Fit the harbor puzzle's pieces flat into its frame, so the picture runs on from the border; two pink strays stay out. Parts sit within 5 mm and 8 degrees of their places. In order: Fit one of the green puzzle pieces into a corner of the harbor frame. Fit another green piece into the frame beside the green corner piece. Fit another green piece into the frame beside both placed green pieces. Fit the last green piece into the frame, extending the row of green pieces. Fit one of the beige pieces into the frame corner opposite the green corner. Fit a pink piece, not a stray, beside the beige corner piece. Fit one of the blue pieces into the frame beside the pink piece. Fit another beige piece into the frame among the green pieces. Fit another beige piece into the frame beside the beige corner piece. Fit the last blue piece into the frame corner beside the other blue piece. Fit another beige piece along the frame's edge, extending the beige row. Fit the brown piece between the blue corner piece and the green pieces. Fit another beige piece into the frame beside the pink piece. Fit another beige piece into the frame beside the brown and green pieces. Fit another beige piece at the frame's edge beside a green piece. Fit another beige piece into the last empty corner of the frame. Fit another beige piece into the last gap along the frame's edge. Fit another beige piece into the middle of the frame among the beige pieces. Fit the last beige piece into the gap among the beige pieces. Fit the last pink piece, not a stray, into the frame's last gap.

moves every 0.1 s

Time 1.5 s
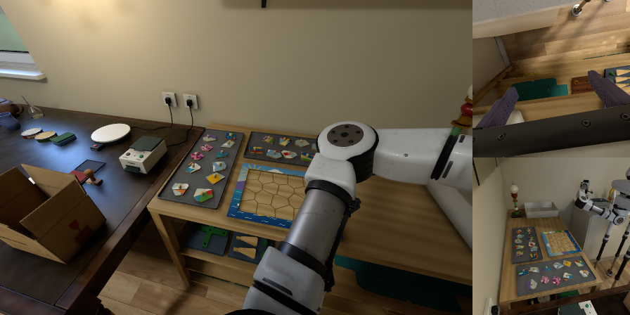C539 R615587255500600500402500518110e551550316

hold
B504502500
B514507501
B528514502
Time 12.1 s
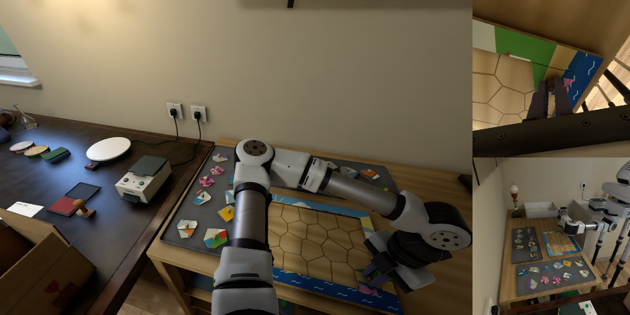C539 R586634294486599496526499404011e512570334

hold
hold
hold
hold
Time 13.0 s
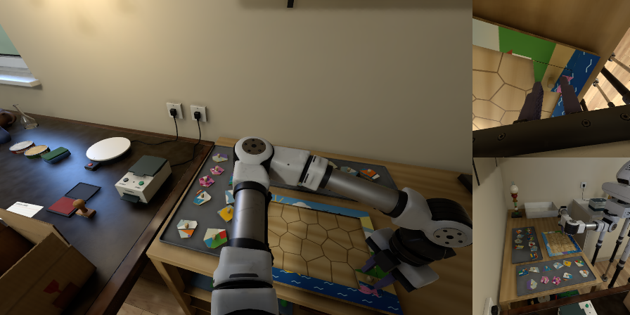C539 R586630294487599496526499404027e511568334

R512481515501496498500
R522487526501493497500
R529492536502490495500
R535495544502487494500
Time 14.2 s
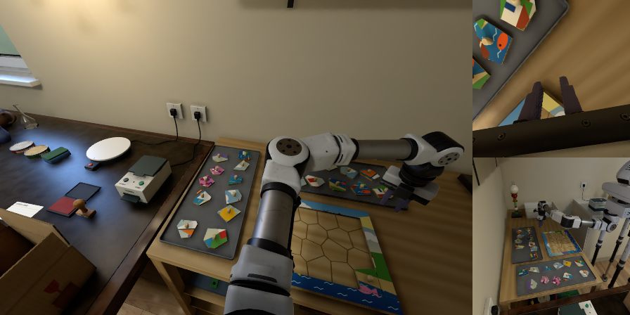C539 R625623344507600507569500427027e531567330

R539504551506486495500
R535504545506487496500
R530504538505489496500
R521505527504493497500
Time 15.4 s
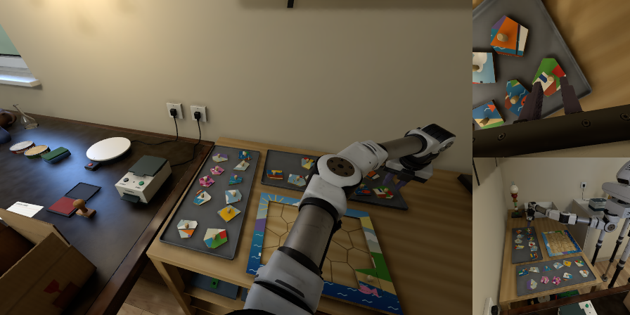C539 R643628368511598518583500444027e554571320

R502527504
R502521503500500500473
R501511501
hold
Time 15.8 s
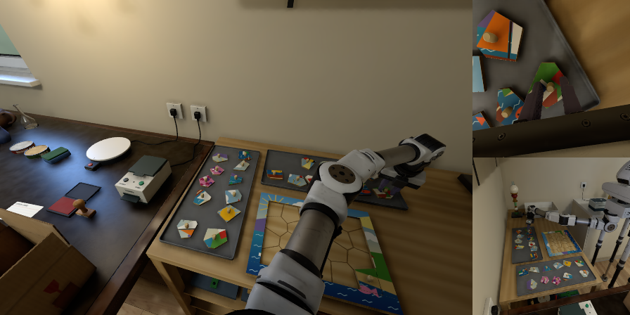C539 R644636369511598518583500444027e555576320

R500500501
hold
hold
hold
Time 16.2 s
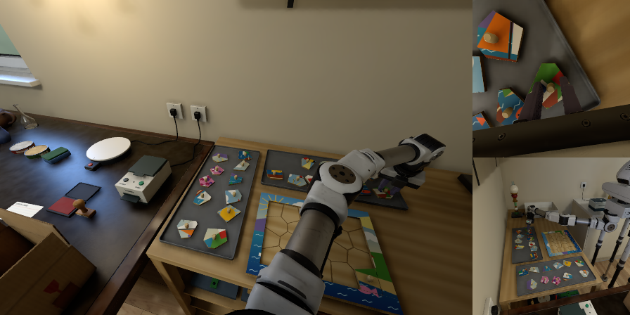C539 R644636369511598518583500444027e555576320

hold
hold
hold
R500499500
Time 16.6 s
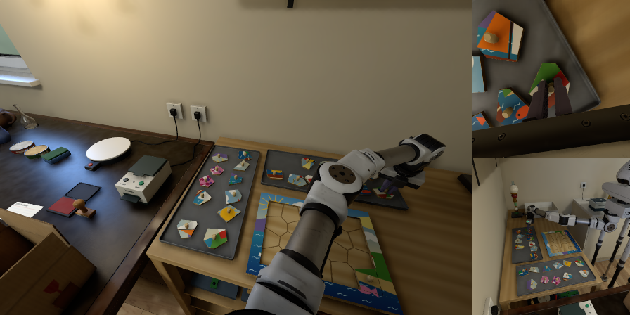C539 R644636369511598518583500444011e555576320

R500490500
R499480499500501500500
R496471495500506500500
R492471491500514500500
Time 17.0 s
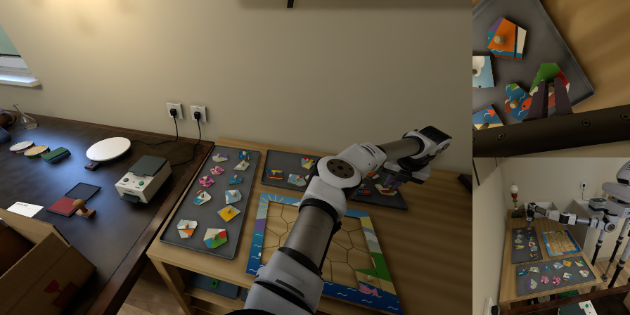C539 R643627368512598517580500439011e554573320

R487478484500525500500
R482489478500535500500
R478495473500542500500
R474497470499546501500
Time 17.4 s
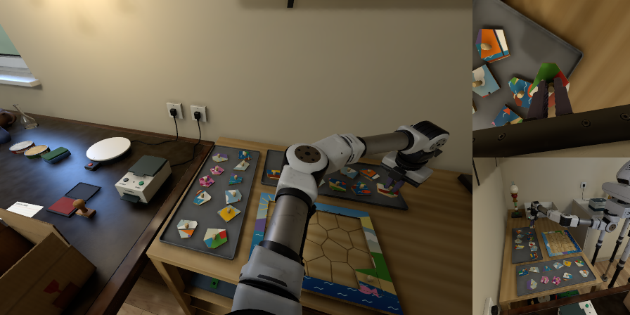C539 R635623359519598510541501409011e539569327

R473497468499549501500e463508514
R473498468499549500500
R473498468500549500500
R472499468500549501500
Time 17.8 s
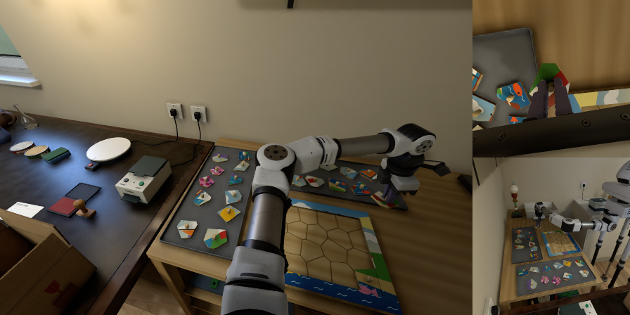C539 R624622346521598496475501403011e525572332

R472499468499549501500
R472500468499549501500
R471501469499549500500
R471502469499549500500
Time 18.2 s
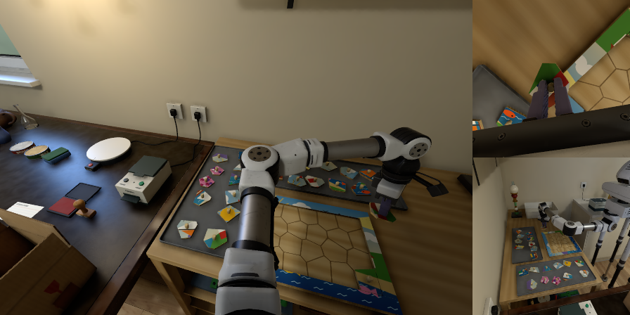C539 R613622333513598484420501440011e516575334

R471502469499549501500
R471503469500549501500
R470503470500549501500
R470504471500549501500
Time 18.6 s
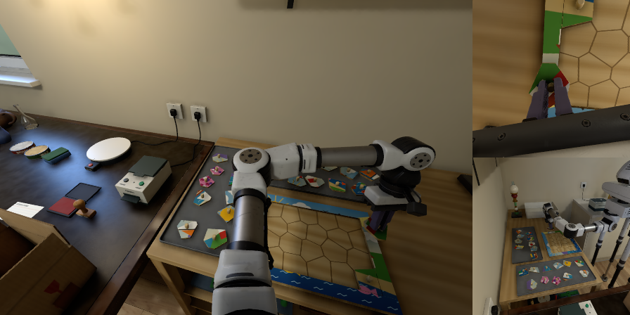C539 R601623321500598480400501504011e512577334

R471504472500549501500
R471504473500547501500e492490500
R474504476500542501500e491486500
R479505480500535501500e493479499
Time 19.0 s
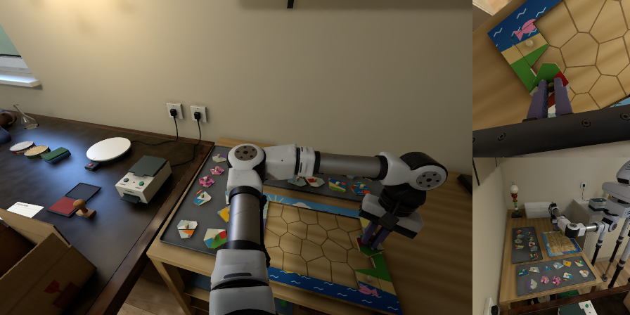C539 R590624311488598484421500561011e509574335

R485513485499525501500e497488499
R491519491499516500500
R496516496499508500500
R499507499500503500500
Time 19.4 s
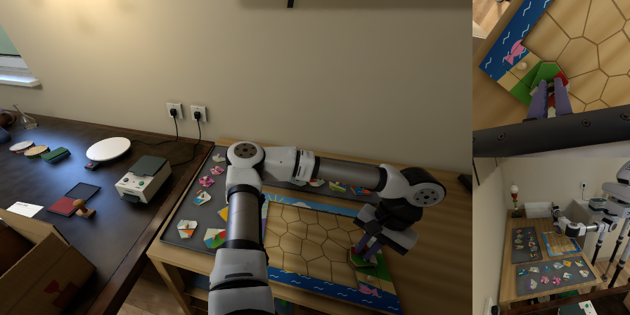C539 R587630307484598486435500576011e507572334

hold
hold
hold
R499505500
R498509500
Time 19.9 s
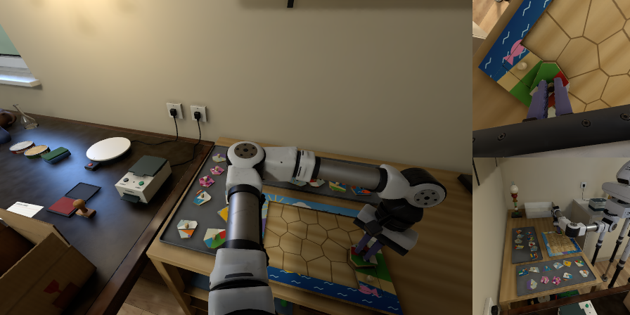C539 R587630307484598486435500576011e507573334

R499511500
R500509500
R501506500
R501504499
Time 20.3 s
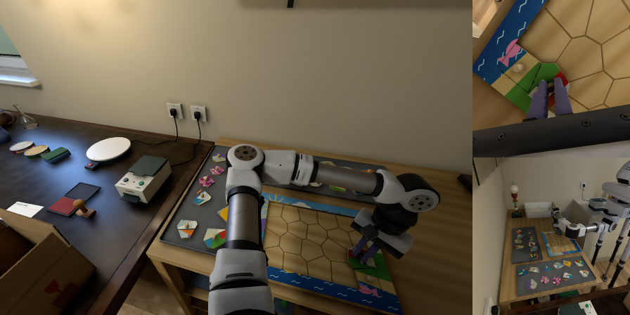C539 R586634307484598486435500576011e507574335

hold
hold
hold
R500500500500500500516
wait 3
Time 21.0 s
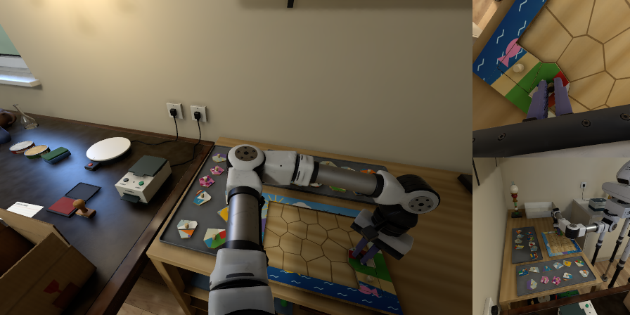C539 R587634307484598486435500576016e508575335

hold
hold
R500494500
R500484500
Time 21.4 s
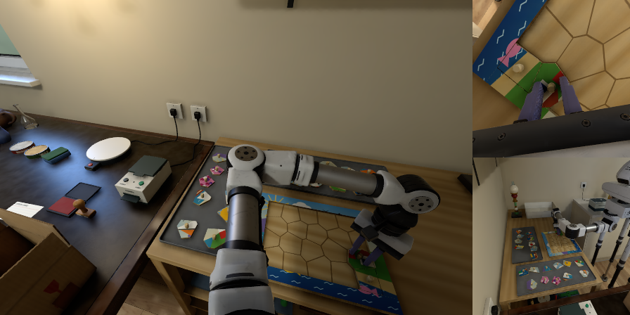C539 R587634307484598486435500576027e507574334

R501477505500498499500
R503477514501495499500
R506483528502490498500
R510489543503486498500
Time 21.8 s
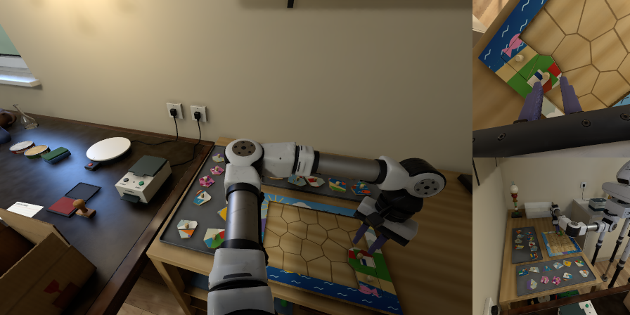C539 R588625312486598487430500572027e506570334

R513493555503482497500
R515495563504480497500
R515497567505478497500
R516499569506478497500
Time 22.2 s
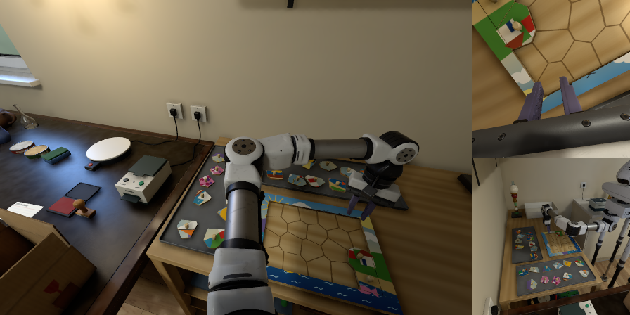C539 R593623337493599489414500550027e507569334

R516501569506478497500
R516504570507478498500
R514505565506479498500
R512506556506482499500
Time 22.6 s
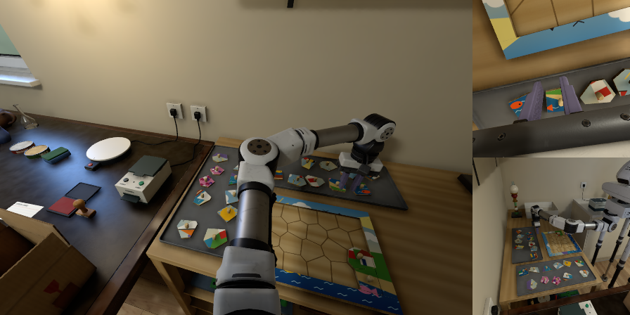C539 R599624364499600495403500522027e516569333

R509507543505486499500
R507508529504490500500
R504507517
R503503507501498500500
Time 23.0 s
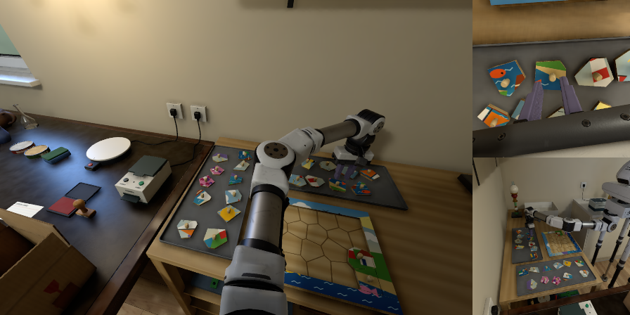C539 R602627377499600500400499507027e524571332

hold
R500500500
hold
hold
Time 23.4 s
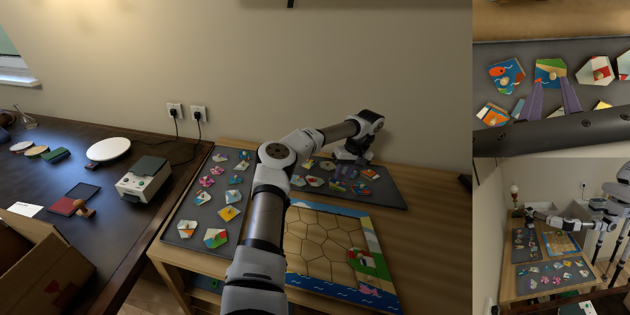C539 R602627378499600500400499507027e524571332

hold
R499511500
R498522500500500499500
R498526499
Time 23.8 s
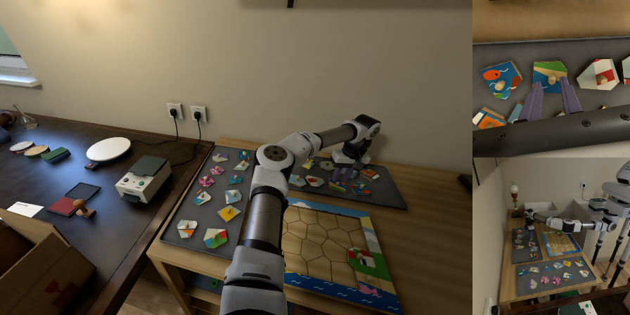C539 R601632378500600500400500507027e523573333

R499520499500500500473
R500511499
hold
hold
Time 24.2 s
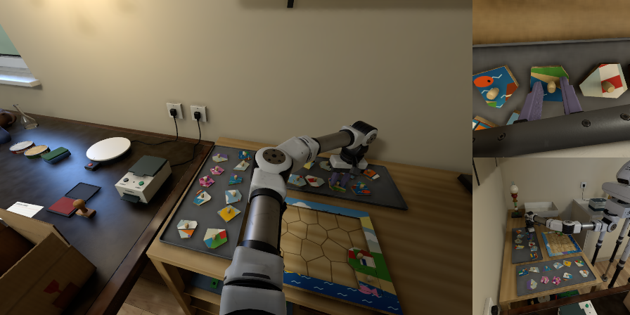C539 R601636377500600500400500507027e523575333

hold
hold
hold
hold
hold
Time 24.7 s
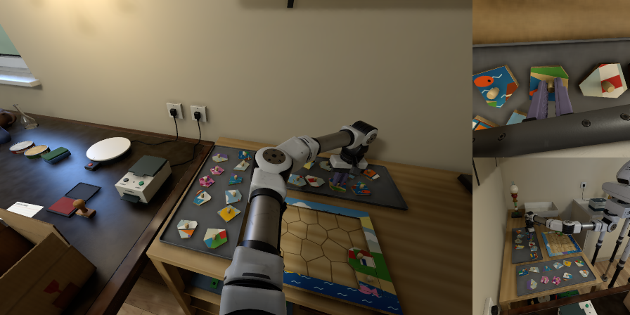C539 R601636377500600500400500507011e523575333

hold
R500498500
R500490500
R500480499500499500500
R498472495500493500500
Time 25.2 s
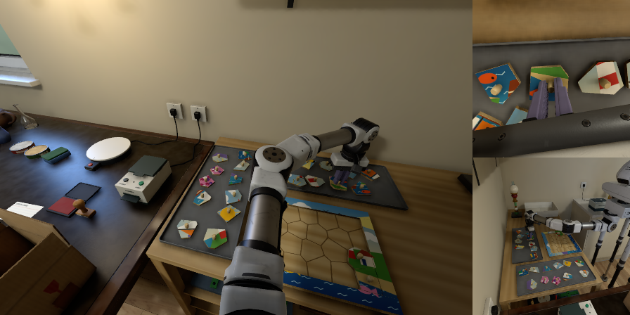C539 R601633377500600500400500506011e523573333

R495471488500486500500
R492478480500476500500
R490488472500467500500
R488495466500460500500
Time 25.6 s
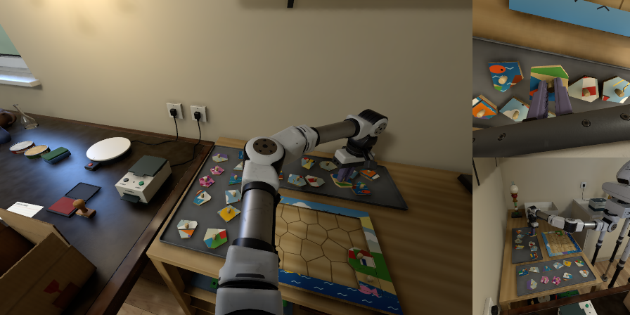C539 R599624370500600500403500476011e516568333

R487497463499456500500
R486497461499454500500
R486497461499453500500
R486498461500453500500
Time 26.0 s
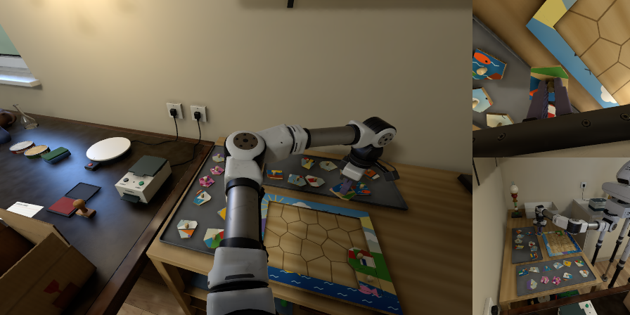C539 R593622355500600500435500424011e505564333

R487498461499453500500
R487499461499454500500
R487499462499454500500
R486500462500453500500
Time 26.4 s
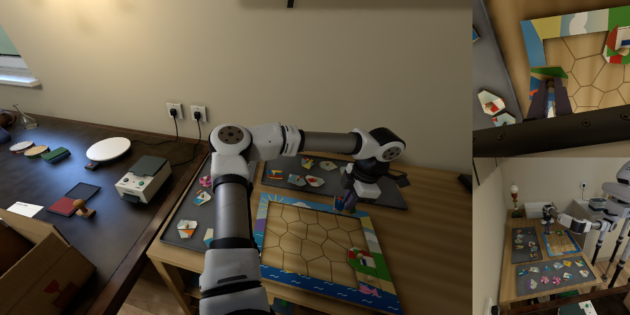C539 R588622339500600500494500400011e498559332

R486501462500453500500
R486502461500453500500
R487502461499454500500
R487503461499453500500e491487495
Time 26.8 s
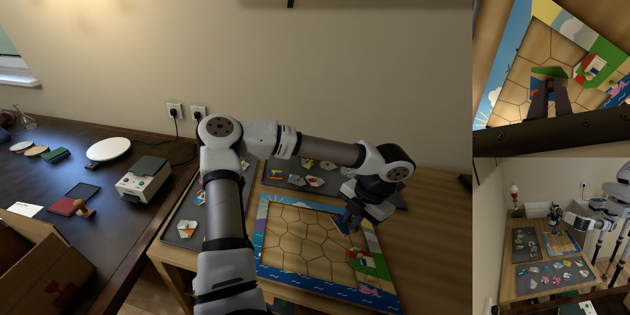C539 R582622323500600500555500417011e493552329

R487503461499453500500e491501499
R486504462500453500500e493501499
R486504463500454500500e495498498
R488503466500459500500e497504501
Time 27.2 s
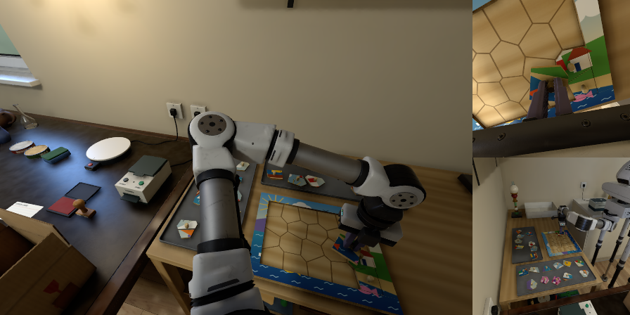C539 R577624308500600500594500467011e490551328

R491505472499466500500e499507502
R493513481499476500500e501506502
R495519488500485500500e503505502
R498515493500492500500
